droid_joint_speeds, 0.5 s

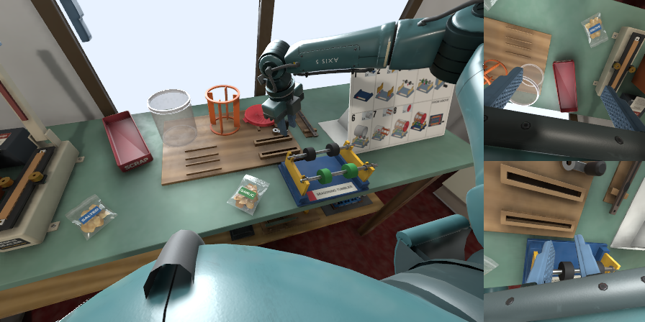R joints 107 37 -118 89 -89 87 22, 515 -272 118, 0 -32 -95, 45 -85 29, 29. L joints 140 24 -123 69 -46 99 -145, 495 184 395, 0 0 -100, 0 100 0, 110. Torso joints 353. Base. Head -15 48. Camera 105 -20 479, 65 -17 -74, -26 -97 0

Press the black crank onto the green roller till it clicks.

[-0.11, -0.25, 0.00, -0.35, -0.04, 0.03, -0.79, 0.74, 0.00, 0.00, 0.00, 0.00, 0.00, 0.00, 0.00, 0.00, 0.000, 0.000, 0.000, 0.000, 0.00, 0.00]
